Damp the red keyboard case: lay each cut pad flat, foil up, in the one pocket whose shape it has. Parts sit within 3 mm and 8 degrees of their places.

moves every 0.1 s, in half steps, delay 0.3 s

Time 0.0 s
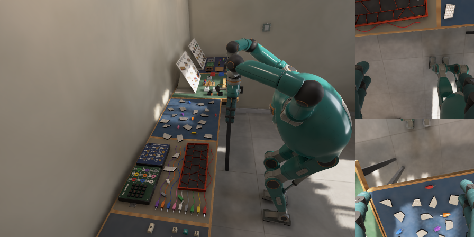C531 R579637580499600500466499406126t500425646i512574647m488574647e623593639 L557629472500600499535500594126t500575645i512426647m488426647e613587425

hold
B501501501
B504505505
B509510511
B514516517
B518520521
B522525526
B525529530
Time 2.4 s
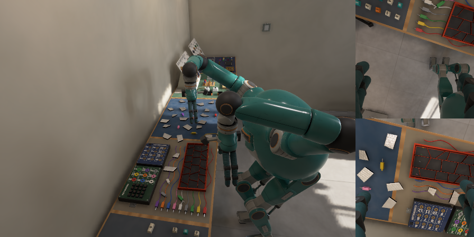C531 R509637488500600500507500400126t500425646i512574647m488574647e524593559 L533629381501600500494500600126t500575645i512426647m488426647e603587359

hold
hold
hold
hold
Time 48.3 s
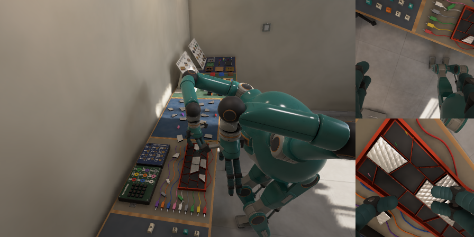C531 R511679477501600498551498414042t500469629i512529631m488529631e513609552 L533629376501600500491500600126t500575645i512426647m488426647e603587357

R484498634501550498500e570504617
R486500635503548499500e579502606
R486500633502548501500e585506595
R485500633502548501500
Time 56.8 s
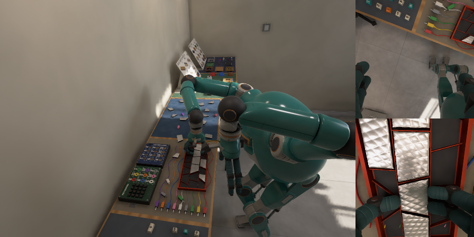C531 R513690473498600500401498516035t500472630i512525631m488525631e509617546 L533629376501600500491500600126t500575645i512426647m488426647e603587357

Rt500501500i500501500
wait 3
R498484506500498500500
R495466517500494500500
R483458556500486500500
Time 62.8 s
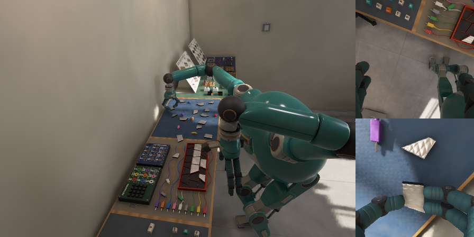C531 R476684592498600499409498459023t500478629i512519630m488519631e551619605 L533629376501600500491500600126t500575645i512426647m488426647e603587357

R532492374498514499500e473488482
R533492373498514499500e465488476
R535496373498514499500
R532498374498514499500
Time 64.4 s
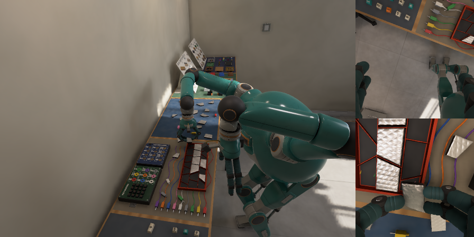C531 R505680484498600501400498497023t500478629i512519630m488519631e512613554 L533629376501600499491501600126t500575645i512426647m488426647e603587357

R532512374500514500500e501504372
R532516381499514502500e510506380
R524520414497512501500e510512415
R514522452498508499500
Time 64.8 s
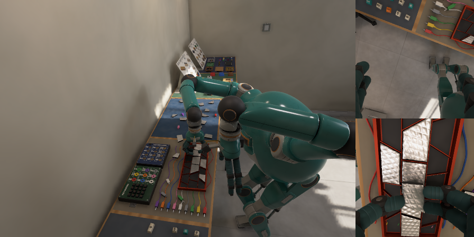C531 R512681456498600500400498508023t500479629i512518631m488519631e510613527 L533629376501600499491501600126t500575645i512426647m488426647e603587357

R503514482
hold
R500500500499500502500
hold
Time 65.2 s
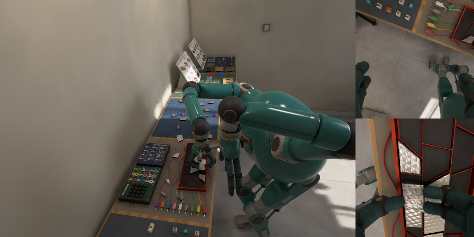C531 R517686440499600501401499516023t500479629i512518631m488519631e511616514 L533629376501600500491501600126t500575645i512426647m488426647e603587357

hold
R502506501
R502512501
R502516501
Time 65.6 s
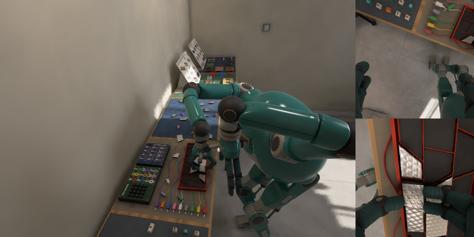C531 R517686440498600500401498516023t500479629i512518631m488519631e511616514 L533629376501600500491500600126t500575645i512426647m488426647e603587357

R500514500500502500500t500503499i500498499m500497499
R500508500t500501500i500499500m500499500
Rt500499500i500501500m500501500
Rt500498500i500503500m500503500
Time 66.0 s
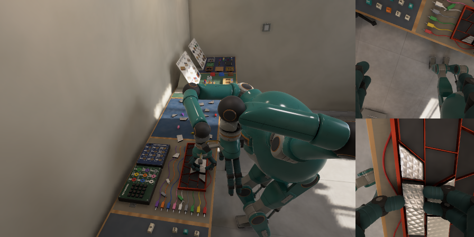C531 R517688440498600500401498516023t500479629i512518631m488519631e511617513 L533629376501600500491500600126t500575645i512426647m488426647e603587357

Rt500497500m500504500
Rt500498500i500504500
hold
hold
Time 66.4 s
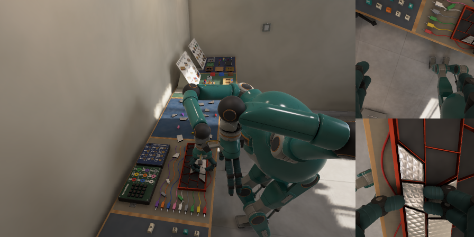C531 R517689440498600500401498517025t500477629i512520631m488520631e511617513 L533629376501600500491500600126t500575645i512426647m488426647e603587357

hold
Ri500500499
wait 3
R498484506500490500500
R495468517500478500500
R485460555500454500500
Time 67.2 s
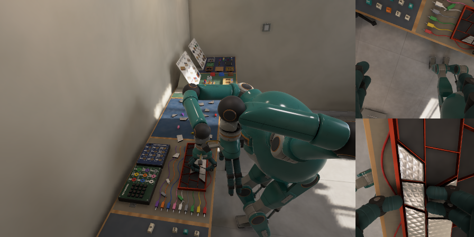C531 R517689440498600500401498517030t500476629i512523630m488522631e511617513 L533629376501600500491500600126t500575645i512426647m488426647e603587357

R476462592500432500500e488486599
R469472617500426500500e492490625
R465482627500430500500e501496629
R466488629501434498500
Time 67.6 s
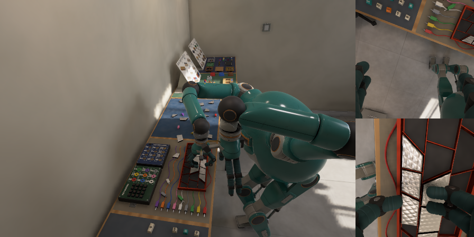C531 R515682448498600500400498492030t500476629i512523630m488522631e509614526 L533629376501600500491500600126t500575645i512426647m488426647e603587357

R466490631501436498500
R466496631501440498500
R466496631502442501500e545506619
R466498631502442501500e555504615
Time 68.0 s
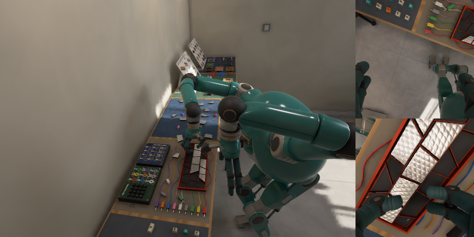C531 R508678475498600498417498444030t500476629i512523630m488522631e511615555 L533629376500600500491500600126t500575645i512426647m488426647e603587357

R466498631500444500500e562510605
R465500633501444498500e567510596
R465502633503444499500e567506581
R465502633502444501500e570504571
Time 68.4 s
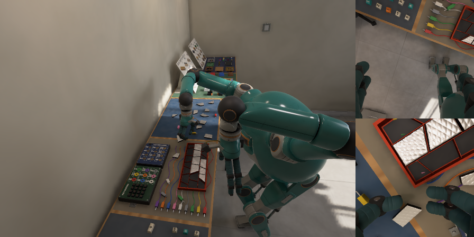C531 R500678504499600498448497415030t500476629i512523630m488522631e523617580 L533629376500600500491500600126t500575645i512426647m488426647e603587357

R466506631500444500500e567506561
R466508631500444500500e560504548
R464506630502442501500
R466510631502440501500
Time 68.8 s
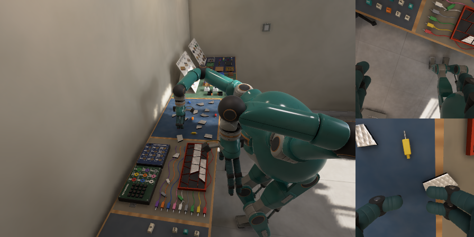C531 R493678532500600497486497401030t500476629i512523630m488522631e538619596 L533629376500600500491500600126t500575645i512426647m488426647e603587357

R466512629500438500500
R467518627500436500500
R468522619500436500500
R477526584502448501500
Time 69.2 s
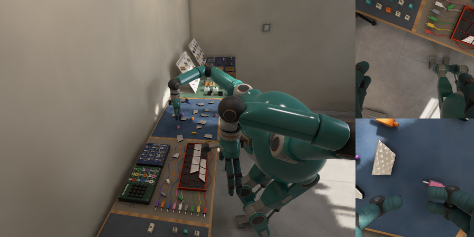C531 R485680561501600497528497404030t500476629i512523630m488522631e548620603 L533629376501600500491500600126t500575645i512426647m488426647e603587357

R487526545502466501500
R495516517502484501500
hold
hold
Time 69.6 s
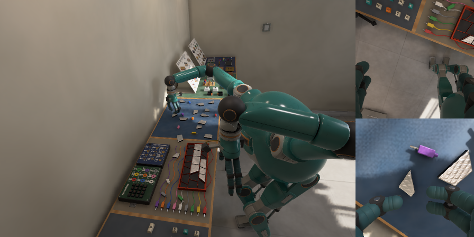C531 R479685582502600498564497423030t500476629i512523630m488522631e550622605 L533629376501600500491500600126t500575645i512426647m488426647e603587357

R501500498
R501502498
R500512500500496500500
R500524500500494500500
R500528500
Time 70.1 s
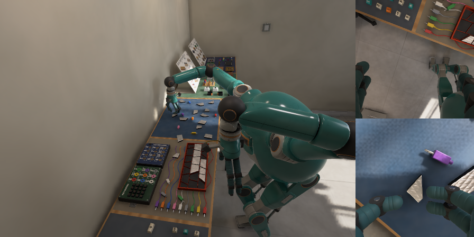C531 R479686584501600498567498426030t500476629i512523630m488522631e550622605 L533629376501600500491500600126t500575645i512426647m488426647e603587357

R500524500500498500500
R500514500
R500506500
hold
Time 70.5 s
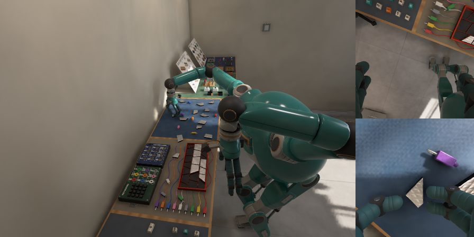C531 R479691584501600499569498428030t500476629i512523630m488522631e550623605 L533629376501600500491500600126t500575645i512426647m488426647e603587357

Rt500505500i500496500m500495500
Rt500511500i500490500
Rm500495500
Rt500499500i500498500m500495500
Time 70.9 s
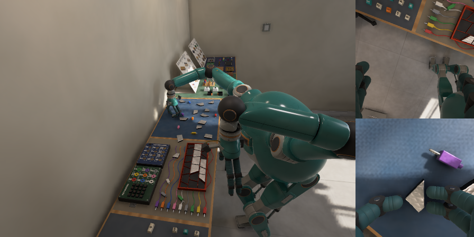C531 R479692584501600499569498428028t500477629i512522630m488522631e549623605 L533629376501600500491500600126t500575645i512426647m488426647e603587357

Rt500499498i500498498m500498499
Rt500501497i500497497m500498498
hold
Rt500503499i500497499m500497499
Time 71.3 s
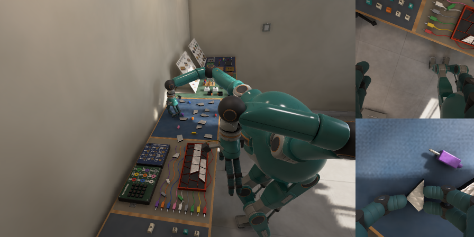C531 R479692584501600499569498428021t500480630i512518631m488518631e549623605 L533629376501600500491500600126t500575645i512426647m488426647e603587357

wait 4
R499502502
hold
hold
R502486496500494500500
R504468486500486500500e501488498
R516456448500470500500e503480497
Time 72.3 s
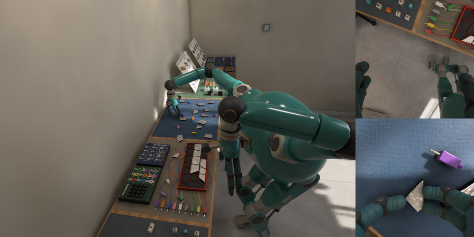C531 R479692584501600499569498428020t500480629i512517630m488517630e549623605 L533629376501600500491500600126t500575645i512426647m488426647e603587357

R530458410500456500500
R538468390500452500500
R541478383498456499500
R540484380499460497500
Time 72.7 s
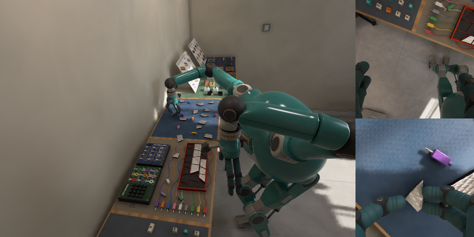C531 R481685576501600499580498440020t500480630i512517630m488517630e550620604 L533629376501600500491501600126t500575645i512426647m488426647e603587357

R540490380499462497500
R540492380498462499500e454498470
R540494380498464499500e449496463
R540496380498464499500e439498450
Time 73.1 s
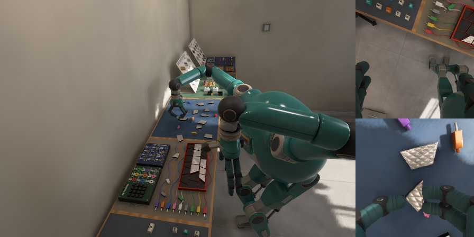C531 R490681551502600500595498468020t500480630i512517630m488517630e543620601 L533629376501600500491501600126t500575645i512426647m488426647e603587357

R540498380498464499500
R541500378498466499500
R541502378500466500500
R540502380500464500500e434502411
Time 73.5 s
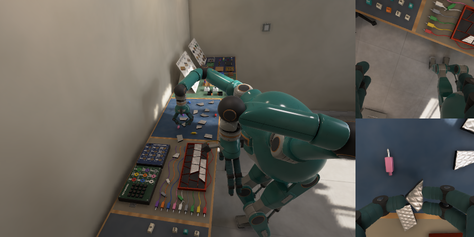C531 R499680525502600500600498496020t500480630i512517630m488517630e531620590 L533629376501600499491501600126t500575645i512426647m488426647e603587357

R540502380498464499500e440498400
R542506381498464499500e446504392
R540510380498464499500e453508386
R540514380498460499500e462508379
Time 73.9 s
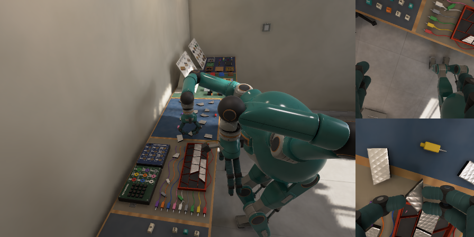C531 R508680499502600501598498522020t500480630i512517630m488517630e516621570 L533629376501600499491501600126t500575645i512426647m488426647e603587357

R539518388498460499500
R529524421498468499500
R514522456497480501500
R505514483497490501500
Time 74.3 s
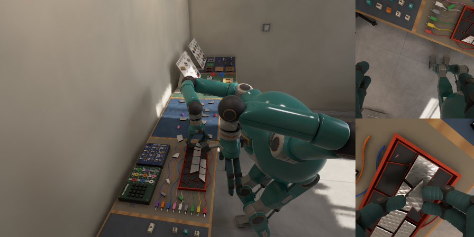C531 R517682474502600501587498549020t500480630i512517630m488517630e508623544 L533629376501600499491501600126t500575645i512426647m488426647e603587357

hold
hold
hold
R500506500
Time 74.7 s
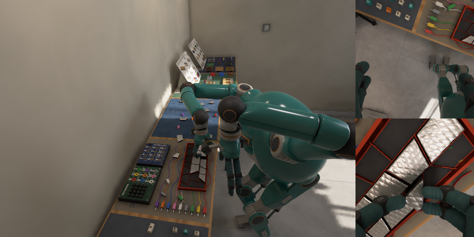C531 R520686465501600501580498560020t500480630i512517630m488517630e507625538 L533629376501600500491501600126t500575645i512426647m488426647e603587357

R502512501
R502516501
R500514500m500498500
R500510500t500501500i500499500m500499500
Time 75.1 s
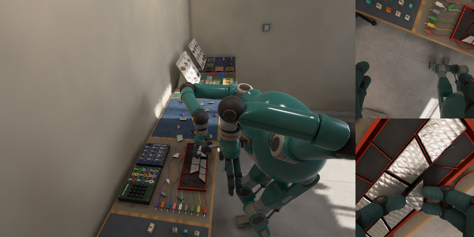C531 R521687465501600501580498560020t500480630i512517630m488517630e507626538 L533629376501600500491500600126t500575645i512426647m488426647e603587357

Rt500499500i500501500m500501500
Rt500497500i500502500m500503500
Ri500503500
Ri500503500m500504500
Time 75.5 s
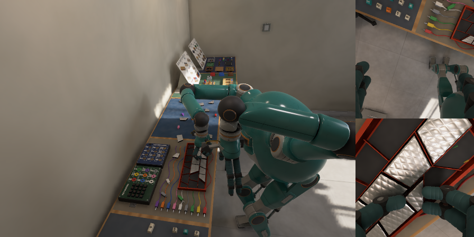C531 R521689465501600501580498560020t500480630i512517630m488517631e507627538 L533629376501600500491500600126t500575645i512426647m488426647e603587357

hold
Ri500502500
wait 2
Rt500501500
hold
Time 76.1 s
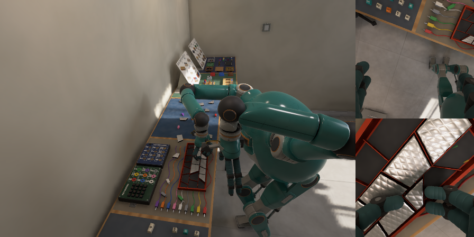C531 R521689465501600501580498560027t500477630i512521630m488521631e507627538 L533629376501600500491500600126t500575645i512426647m488426647e603587357

hold
R500484504500506500500t500492500i500508500m500508500
R501468518500516500500
R502460555500534500500
R507462595500550500500e520466596
R509470617500556500500e534470619
R510482624501552498500e546480626
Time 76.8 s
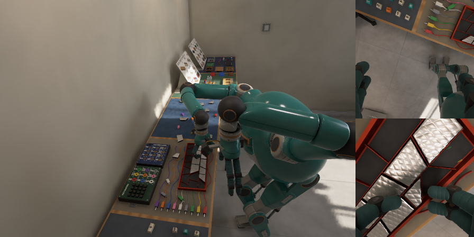C531 R521685468501600500585499553039t500471630i512528631m488528631e508624544 L533629376501600500491500600126t500575645i512426647m488426647e603587357

R511490627503548499500e558490629
R510488628503544499500e576486628
R510494628503542499500e592488626
R510496628503540499500e608488618
